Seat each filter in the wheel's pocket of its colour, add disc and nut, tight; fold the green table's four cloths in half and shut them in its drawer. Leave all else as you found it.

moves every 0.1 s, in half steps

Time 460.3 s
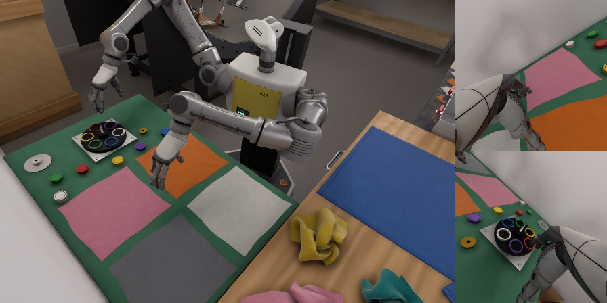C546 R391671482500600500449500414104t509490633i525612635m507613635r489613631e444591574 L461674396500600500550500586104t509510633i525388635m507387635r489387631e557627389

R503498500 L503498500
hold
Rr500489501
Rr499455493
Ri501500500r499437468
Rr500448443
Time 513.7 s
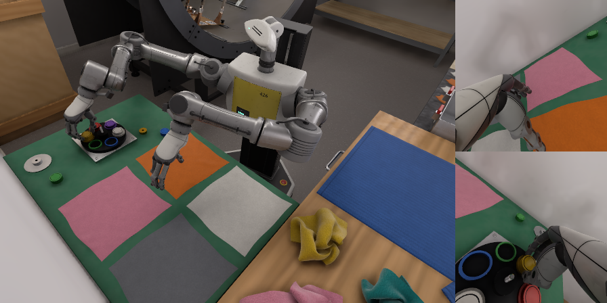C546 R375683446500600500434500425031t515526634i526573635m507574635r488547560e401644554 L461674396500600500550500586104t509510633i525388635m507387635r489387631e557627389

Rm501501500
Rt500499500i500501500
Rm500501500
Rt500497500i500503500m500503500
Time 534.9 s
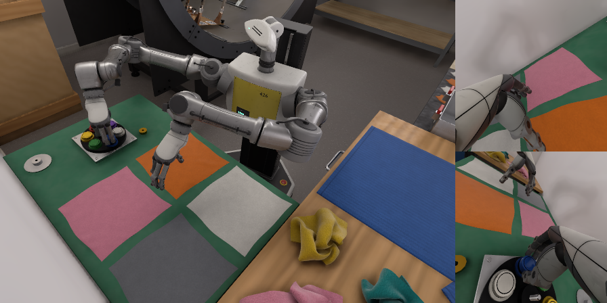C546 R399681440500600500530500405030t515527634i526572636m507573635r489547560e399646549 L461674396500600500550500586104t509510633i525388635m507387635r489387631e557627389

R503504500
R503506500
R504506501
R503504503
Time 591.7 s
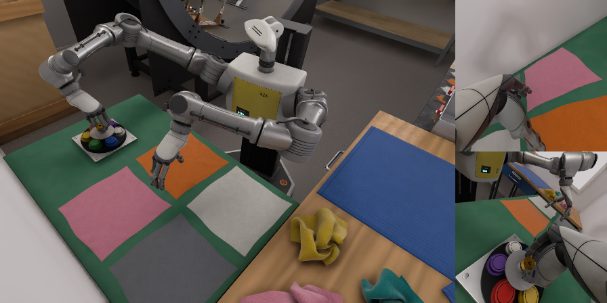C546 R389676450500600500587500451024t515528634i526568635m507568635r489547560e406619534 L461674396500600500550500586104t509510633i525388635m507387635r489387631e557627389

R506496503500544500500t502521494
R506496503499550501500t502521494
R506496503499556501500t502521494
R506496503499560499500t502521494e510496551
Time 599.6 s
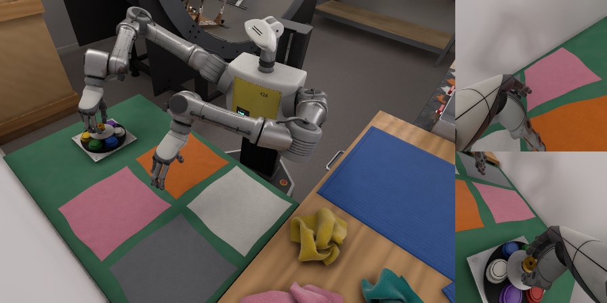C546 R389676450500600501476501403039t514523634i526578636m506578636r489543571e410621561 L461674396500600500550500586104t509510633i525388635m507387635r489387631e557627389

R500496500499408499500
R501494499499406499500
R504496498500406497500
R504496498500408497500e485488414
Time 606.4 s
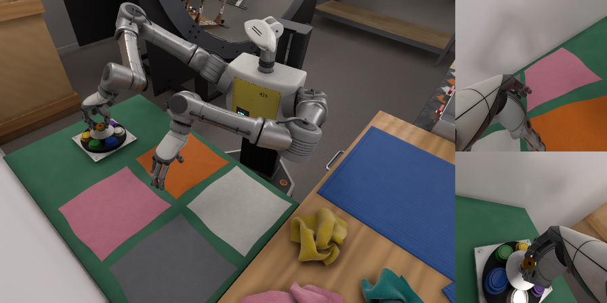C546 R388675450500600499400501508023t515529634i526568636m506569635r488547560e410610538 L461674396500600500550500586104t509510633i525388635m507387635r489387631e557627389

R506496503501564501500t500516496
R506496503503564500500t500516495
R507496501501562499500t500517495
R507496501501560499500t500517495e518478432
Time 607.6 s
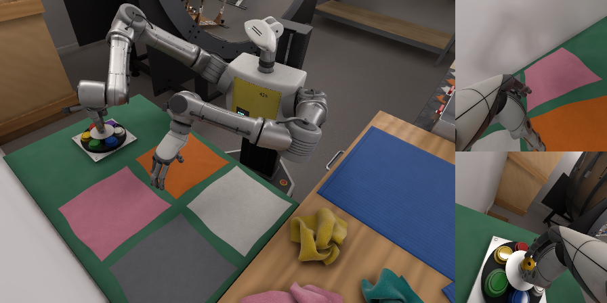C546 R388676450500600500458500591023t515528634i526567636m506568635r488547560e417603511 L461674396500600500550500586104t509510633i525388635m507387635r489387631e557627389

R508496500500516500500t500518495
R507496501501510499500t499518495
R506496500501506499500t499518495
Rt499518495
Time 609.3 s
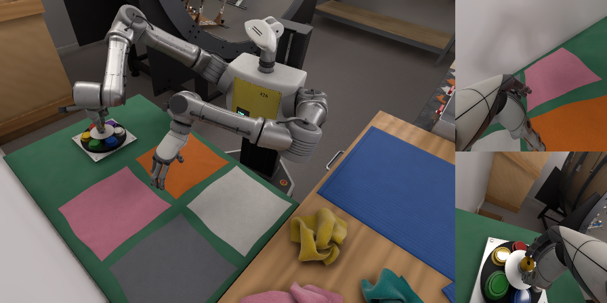C546 R389675450500600500466500594032t514524634i526573637m507573635r488547560e417603509 L461674396500600500550500586104t509510633i525388635m507387635r489387631e557627389

Ri499510498m500507500r500499505
Rt500499500i500505499r501499506
Rt500501500i501500500r501499506
Rt500502500
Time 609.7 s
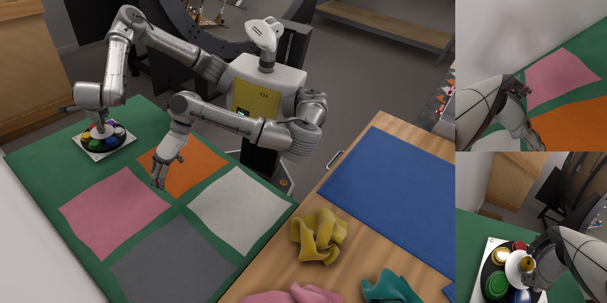C546 R389675450500600500466500594040t514522634i526579635m507578635r489545569e417603509 L461674396500600500550500586104t509510633i525388635m507387635r489387631e556627389

R503498500499498501500i500499500r500498504
R504498501499492501500r500499502
R504498501500482500500
R503498503500472500500
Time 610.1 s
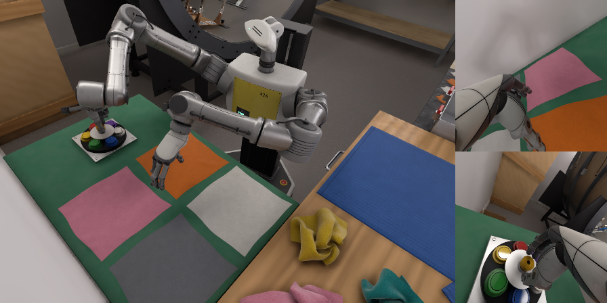C546 R389675450500600500458500591039t514523634i526578635m507578635r489543571e417603510 L461674396500600500550500586104t509510633i525388635m507387635r489387631e556627389

R501496501500460500500
R501496501500450500500
R503498500500438500500e491502541
R501498501499426501500
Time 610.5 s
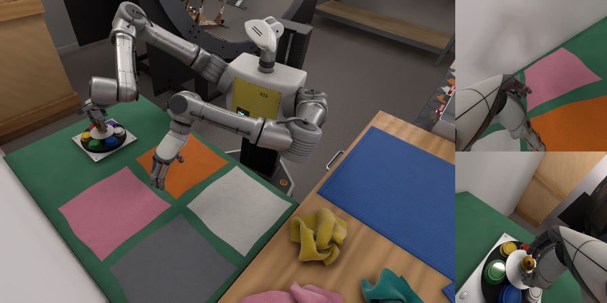C546 R389675450500600501427500568039t514523634i526578635m507578635r489543571e415603517 L461674396500600500550500586104t509510633i525388635m507387635r489387631e556627389

R501496501499416501500
R501498501499410499500e481522581
R503498500499408499500
R504498501497406500500
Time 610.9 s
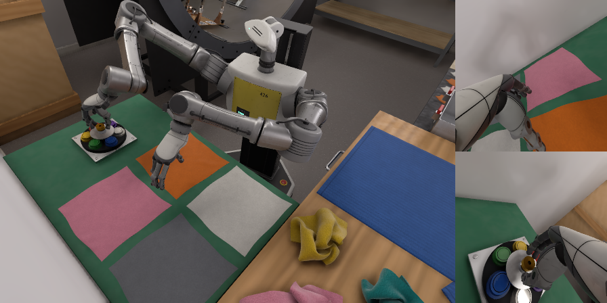C546 R389675450500600501401500510039t514523634i526579635m507578635r489543571e412607534 L461674396500600500550500586104t509510633i525388635m507387635r489387631e556627389

R504498501497406500500
R501498501497406500500e491542588
R501498501499406499500
R503498500499406499500
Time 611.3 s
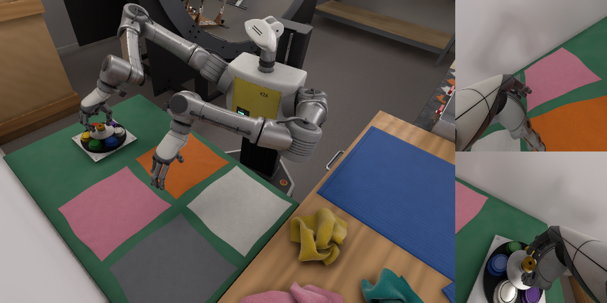C546 R389675450500600501416501446039t514523634i526579635m507578635r489543571e410615552 L461674396500600500550500586104t509510633i525388635m507387635r489387631e557627389

R501498501497406500500
R501496501497406500500
R501496501497406497500
R501498501497408497500
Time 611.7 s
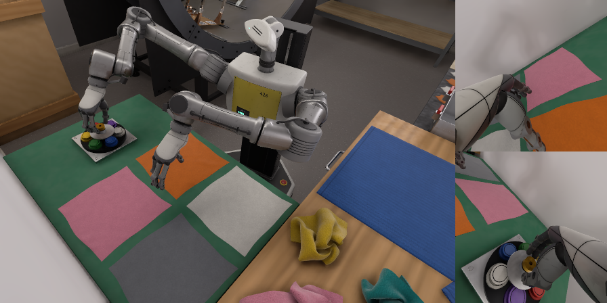C546 R389675450500600501468501405039t514523634i526579635m507578635r489543571e410621561 L461674396500600500550500586104t509510633i525388635m507387635r489387631e557627389

R500498500499408499500e500488483
R500496500499406499500
R501492499500406497500
R504496498500406497500
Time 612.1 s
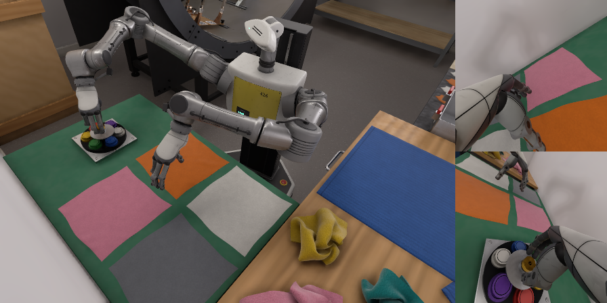C546 R389675450499600501533501406039t514523634i526579635m507578635r489543571e409619556 L461674396500600500550500586104t509510633i525388635m507387635r489387631e557627389

R506496500500408497500
R506496500500410497500e485494408
R504496498500418497500
R504496498501430499500
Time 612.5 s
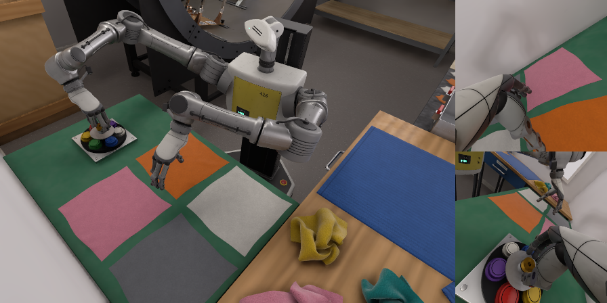C546 R389675450499600499581500442039t514523634i526579635m507578635r489543571e406618541 L461674396500600500550500586104t509510633i525388635m507387635r489387631e557627389

R503498500503442497500
R504498501503452497500
R506498500501464499500e499502449
R503496500501476501500
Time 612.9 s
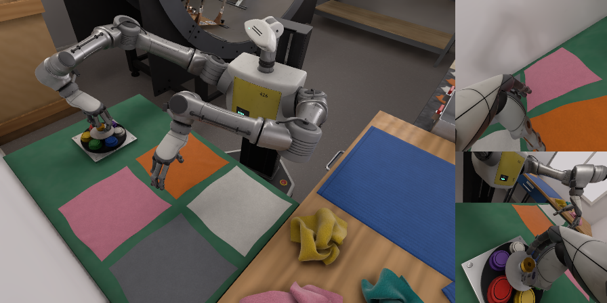C546 R389675450500600499595500470039t514523634i526579635m507578635r489543571e405619530 L461674396500600500550500586104t509510633i525388635m507387635r489387631e557627389

R503496500501488501500
R503498500501496499500
R504498501
hold
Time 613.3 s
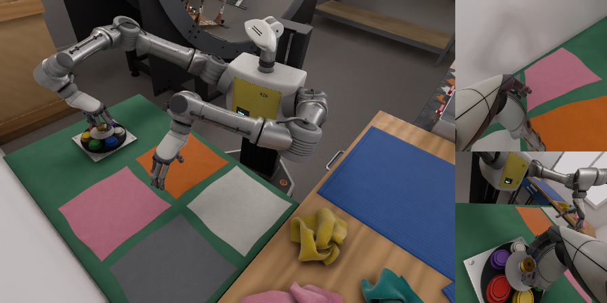C546 R389675450501600500596499473039t514523634i526579635m507578635r489543571e405619528 L461674396500600500550500586104t509510633i525388635m507387635r489387631e557627389

hold
Rt500501500i500498500m500498500
Rt501504500i500495500m500495500
Rm500495500
Rt501504500i500495500m500495500
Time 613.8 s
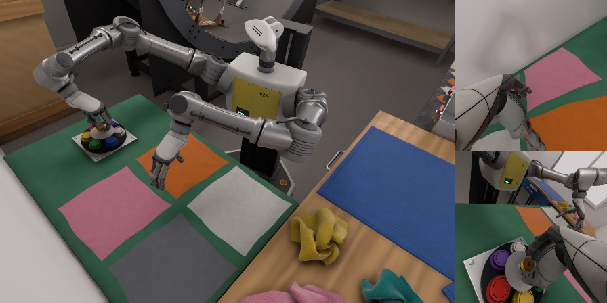C546 R389675450501600500596499473032t514525634i526574635m507573635r489543571e405619528 L461674396500600500550500586104t509510633i525388635m507387635r489387631e557627389

Rt500499500i500495500m500495500
Ri500495500m500495500
Ri500495500m500495500
Ri500495500m500495500
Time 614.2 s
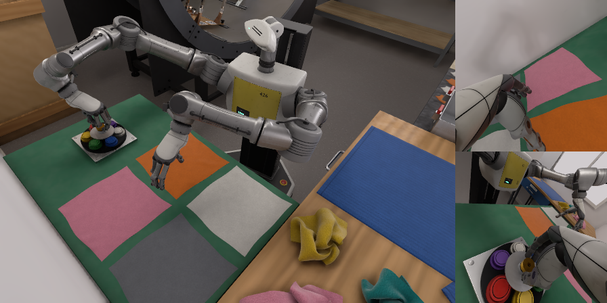C546 R389675450501600500596499473028t514524634i526569635m507568636r489543571e405619528 L461674396500600500550500586104t509510633i525388635m507387635r489387631e557627389

Ri500495500m500499500
Rt500504500i500498500m500498499
Rt501512498i499496498m500494497r500500498
Rt501516497i499494498m500492497r500500497
Rt501514497i499493498r500500497
Rt501514497i499492498m499491497r500500497
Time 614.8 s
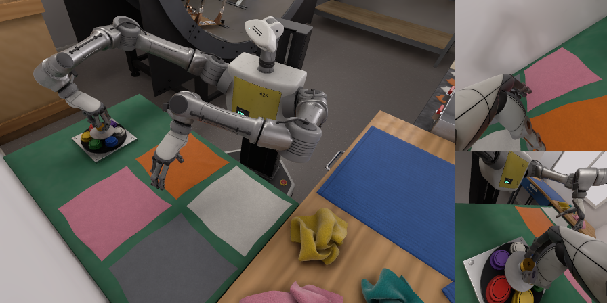C546 R389675450501600500596499473024t515527634i526566636m507567636r489544568e405619528 L461674396500600500550500586104t509510633i525388635m507387635r489387631e557627389

Rt501514497r500500497
Rt501514497r500500497
Rt501515497r500500497
Rt501515497r500501497
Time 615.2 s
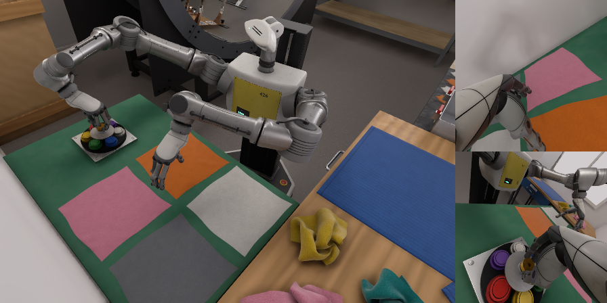C546 R389675450501600500596499473024t515526634i526566636m506566636r489544565e405619528 L461674396500600500550500586104t509510633i525388635m507387635r489387631e557627389

R501498501500502500500t501515497r500501497
R501498501501506501500t501515497
R501498501500510503500t501514497r500501498
R501498501499514501500t501515496i498492497
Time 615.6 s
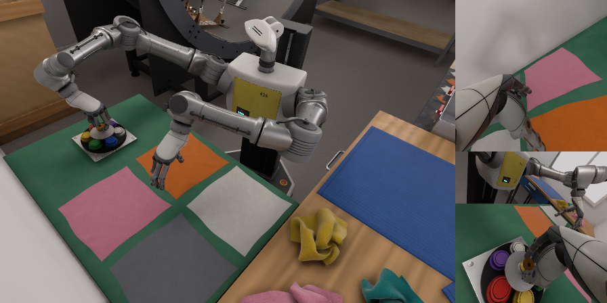C546 R389675450500600500595500470023t515527634i526566636m506567636r489545562e405619529 L461674396500600500550500586104t509510633i525388635m507387635r489387631e557627389

R501498501500520500500t501517496i498491497m500490496r500501499
R501498501500526500500t501519495i498490497r499501499
R501498501500532500500t501520494i498489496m500489495
R503498503500536500500t501520494
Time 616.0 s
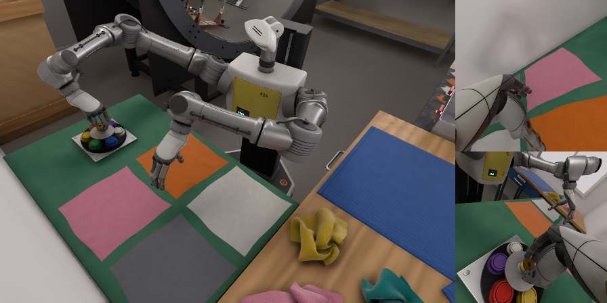C546 R389675450500600500589500454023t515527634i526566636m507567636r489546560e405619534 L461674396500600500550500586104t509510633i525388635m507387635r489387631e557627389

R503498503500542500500t501520494e505494535
R503498503499548501500t501520495
R503498503499554501500t501520495
R503498503500556500500t501520495
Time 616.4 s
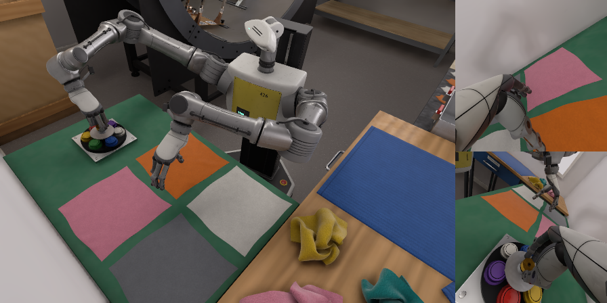C546 R389675450500600500569500428023t515527634i526566635m507566635r488546560e407618543 L461674396500600500550500586104t509510633i525388635m507387635r489387631e557627389

R503498503500560500500t501520495i498490497
R502498504499562501500t501520495e511500552
R503496506497564500500t501520495
R504498504497564500500t501520495
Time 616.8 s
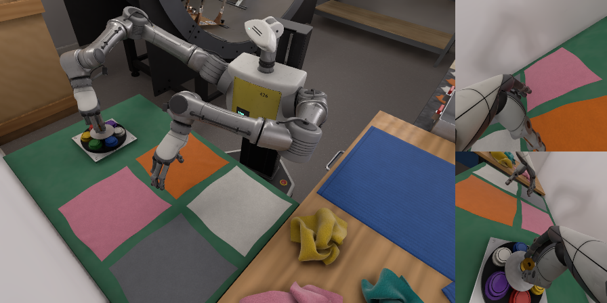C546 R389675449500600501538501407023t515527634i526566636m507567636r488546560e409619554 L461674396500600500550500586104t509510633i525388635m507387635r489387631e557627389

R504498504500564500500t500519495i498489496
R504498504500564500500t500519495
R506498503500564500500t500518495i497488496
R506498503499562501500t500518495
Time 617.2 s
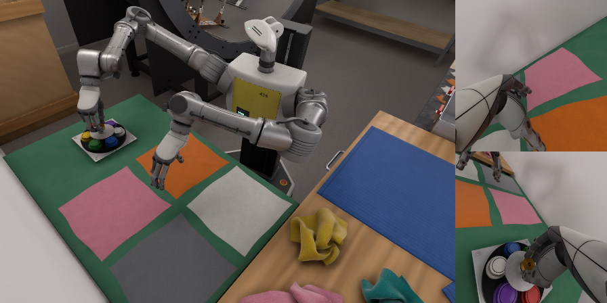C546 R389675450501600500487500401023t515528634i526567636m507568636r488546560e410621561 L461674396500600500550500586104t509510633i525388635m507387635r489387631e557627389

R507498504500562503500t500519495e503496503
R507498504500564500500t500519495i498488496e500496494
R507498504500564500500t500518495m499487495e495498485
R506498503500564500500t500518495e494492475
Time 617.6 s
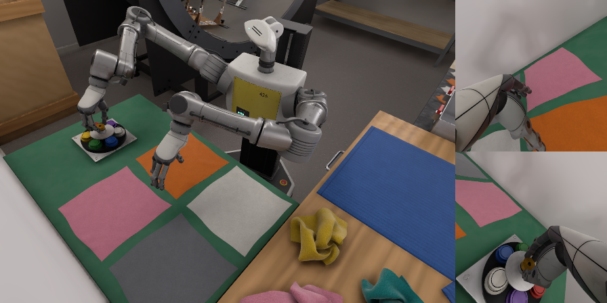C546 R388675450501600500446500416023t515529634i526567636m507568636r488546560e410621561 L461674396500600500550500586104t509510633i525388635m507387635r489387631e557627389

R506498503501564501500t500517495
R507498504501564501500t500518495
R506498503501562501500t500517495i498487496
R507498501500562500500t499517495
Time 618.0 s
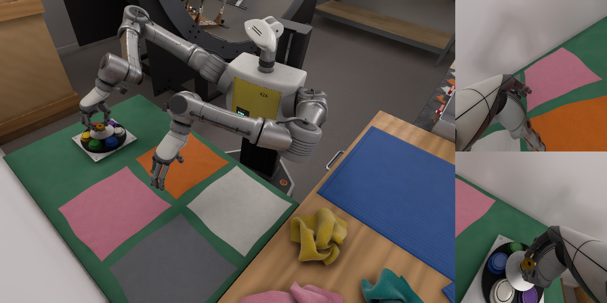C546 R388675450500600499415500448023t515529634i526568636m506568636r488546560e409618554 L461674396500600500550500586104t509510633i525388635m507387635r489387631e557627389

R509498503503564500500t499517495e501468438
R507498501503564500500t499517495e504464432
R507498501503564500500t499517495
R507498504501564501500t499517495
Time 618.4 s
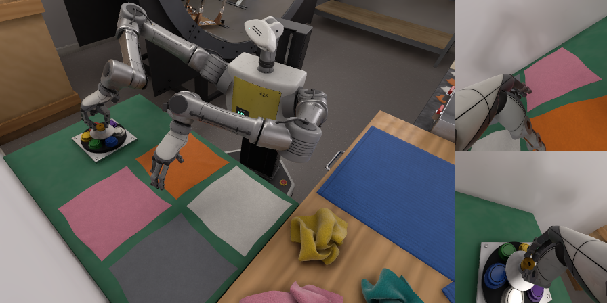C546 R388675450500600499401500485023t515529634i527568636m506568636r488546560e410612543 L461674396500600500550500586104t509510633i525388635m507387635r489387631e557627389

R509498503503564500500t499517495m500487495
R507498501501564499500t499517495i497486495e514472427
R507496501501564499500t499517495
R507496501503564500500t499517495
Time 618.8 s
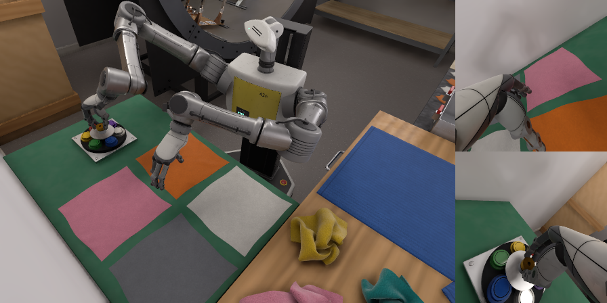C546 R388675450500600499406501535023t515529634i527567636m507568636r488546560e412607530 L461674396500600500550500586104t509510633i525388635m507387635r489387631e557627389

R507498501503562500500t499517495e514482430
R507496501501560501500t499518495i497487496e518478434
R510496501500556500500t499518495
R508496500501552499500t499518495
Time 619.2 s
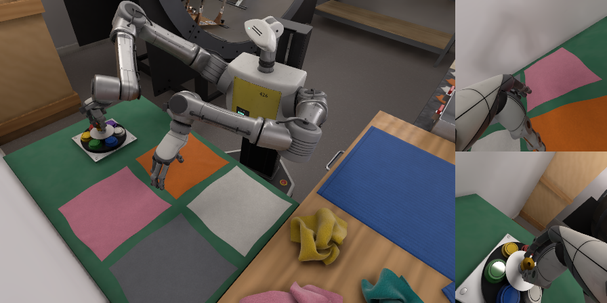C546 R388675450499600499428500570023t515528634i527567636m507568636r488546560e415603519 L461674396500600500550500586104t509510633i525388635m507387635r489387631e557627389

R507498501501546499500t499518495
R508496500501542499500t499518495
R508496500500536500500t499518495
R508498500500532500500t499518495
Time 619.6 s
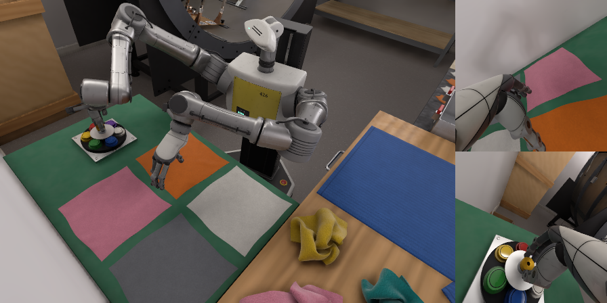C546 R389675451500600500451500587023t515528634i527568636m507567636r488546560e416603513 L461674396500600500550500586104t509510633i525388635m507387635r489387631e557627389

R504498498500526500500t499518495i496486495m500489495
R504498498501520499500t499518495e508500474
R504496498500514500500t499519495m499490496
R504496498500510500500t499519495
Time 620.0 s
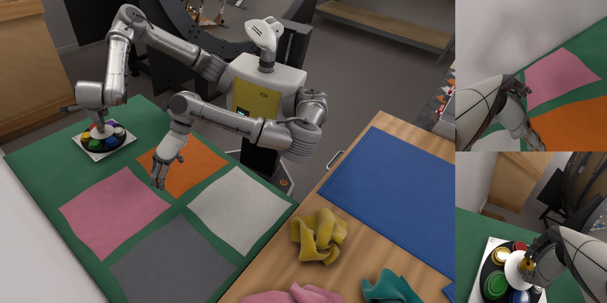C546 R389675451500600500464500593023t515528634i527568636m507566636r488546560e417603510 L461674396500600500550500586104t509510633i525388635m507387635r489387631e557627389

Rt499519495m499490496
Rt499519495
Rt499519495
Rt499519495
Rt499519495
Rt499519495
Rt499514497i498490497m500492497
Rt500505499i499496499m500497499
Rt500499500i500501500m500501500
hold
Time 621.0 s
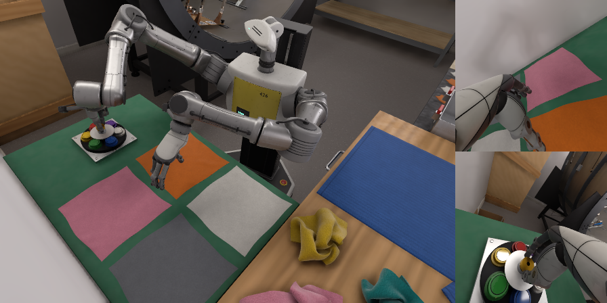C546 R389675451500600500466500594025t515527634i527569636m507568636r488546560e417603509 L461674396500600500550500586104t509510633i525388635m507387635r489387631e557627389

Rt500499500
Rt500499500i499500500m500500499
Rt500497500i499502500m500502500
Rt499494500i499508499m500508499r500499503
Ri499510498m500511499r500499506
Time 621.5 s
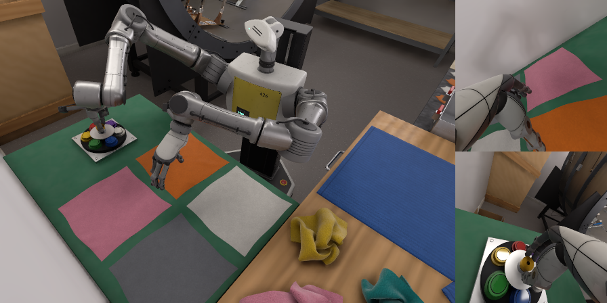C546 R389675450500600500466500594030t514524634i526572636m507570636r488546560e417603509 L461674396500600500550500586104t509510633i525388635m507387635r489387631e557627389

R503498500t500498500i499507499m500507499r501499506
Rt500501500i500502500r501499506
Rt500502500r500499505
Rt500502500i500498500r500499504
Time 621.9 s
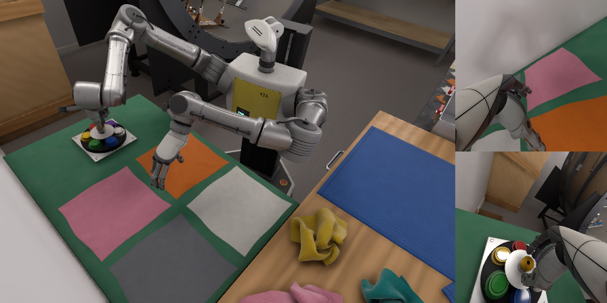C546 R389675450500600500466500594041t514521634i525580635m507579635r489544568e417603509 L461674396500600500550500586104t509510633i525388635m507387635r489387631e556627389

R501498501500494500500i500499500
R501498501500488500500
R504496501500476500500
R504496501500466500500
